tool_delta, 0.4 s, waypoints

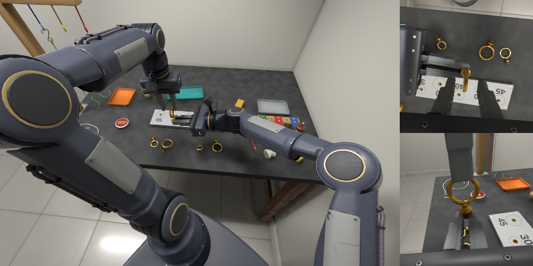R -88 490 451, -94 25 23, 23 -4 97, 7. L -104 419 450, 11 99 2, -99 11 9, 30. Camera 650, 0 78 62, 100 0 0

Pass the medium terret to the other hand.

R500500500500500500493 L499499518500499501488
